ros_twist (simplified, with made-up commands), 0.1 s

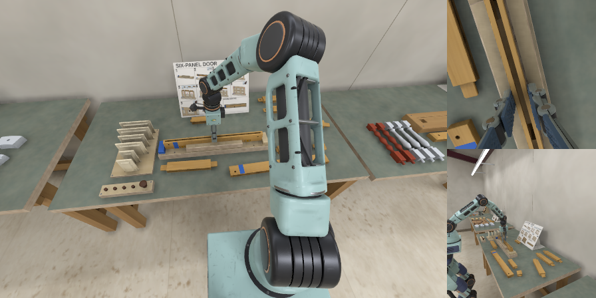R 560 133 94, 1 1 -100, 100 4 1, 22. Base. Camera -5 130 726, 61 -5 -79, -8 -100 0

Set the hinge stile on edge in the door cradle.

twist: {linear: {x: 0.000, y: 0.012, z: -0.021}, angular: {x: 0.00, y: 0.00, z: 0.00}}
gripper: {position: 0.010}
cmd_vel: {linear: {x: 0.000, y: 0.000}, angular: {z: 0.00}}
